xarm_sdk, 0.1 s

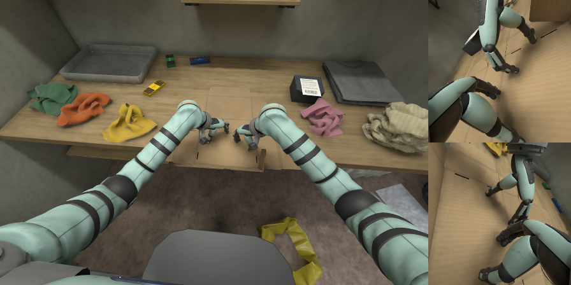R 499 -63 823, -11 -11 -99, 69 70 -16, 53, tips 14 7 104, 18 72 106, 3 72 105. L 537 40 814, 2 -1 -100, -64 77 -2, 79, tips 13 7 104, 18 -85 105, 4 -85 105. Base. Head 6 49. Camera 123 8 1374, 56 6 -82, 10 -100 -1
right.set_servo_cartesian([499.1, -62.7, 823.4, -170.7, -0.1, 135.2])
right.set_gripper_position(555)
right.move_thumb(13.6, 6.8, 104.4)
right.move_index(17.7, 72.2, 105.6)
right.move_middle(3.4, 72.0, 105.3)
left.set_servo_cartesian([537.0, 40.1, 814.0, -179.0, 0.4, -139.9])
left.set_gripper_position(836)
left.move_thumb(12.8, 6.7, 104.4)
left.move_index(17.8, -85.0, 105.4)
left.move_middle(3.5, -85.2, 105.3)
base.move(0.0, 0.0, 0.0)
head.move(5.7, 49.3)

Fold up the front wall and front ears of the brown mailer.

right.set_servo_cartesian([498.9, -62.7, 814.0, -170.8, -0.1, 135.1])
right.set_gripper_position(557)
right.move_thumb(13.1, 6.7, 104.5)
right.move_index(17.7, 72.3, 105.6)
right.move_middle(3.4, 72.1, 105.3)
left.set_servo_cartesian([536.6, 40.7, 807.4, -180.3, 0.2, -140.0])
left.set_gripper_position(840)
left.move_thumb(13.1, 6.8, 104.6)
left.move_index(17.8, -85.0, 105.5)
left.move_middle(4.4, -85.2, 106.6)
head.move(5.8, 49.2)
